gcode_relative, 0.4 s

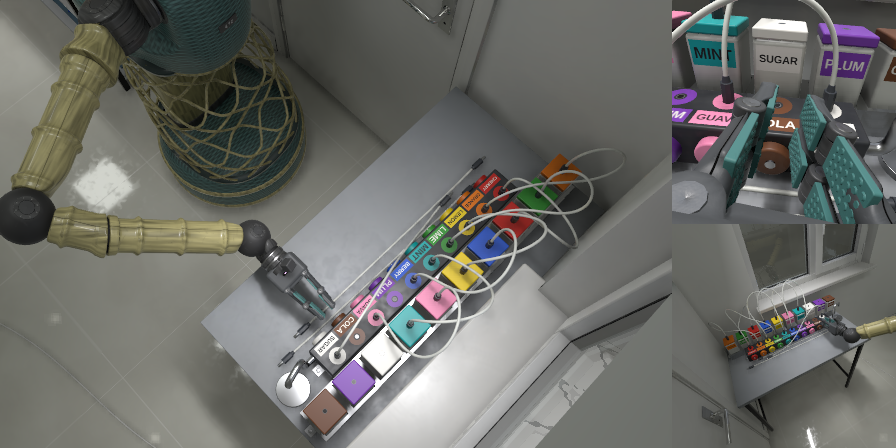R 863 -369 111, 98 -1 -21, -6 -97 -22, 22. Base. Camera 1114 -549 1630, -23 22 -95, 74 67 -2

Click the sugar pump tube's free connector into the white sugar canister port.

G91 G1 X-13.1 Y89.6 Z8.6 A12.9 B19.7 C0.5 S22.2
